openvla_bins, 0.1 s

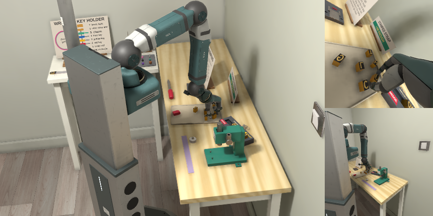R 254 30 2101, 10 83 54, 78 -40 47, 16, tips 15 25 125, 15 69 126, 6 43 74. Base. Camera 1275, -7 -82 -57

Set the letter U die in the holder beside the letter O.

128 128 128 128 128 128 17 128 128 128 128 128 128 128 128 128 128 128 128
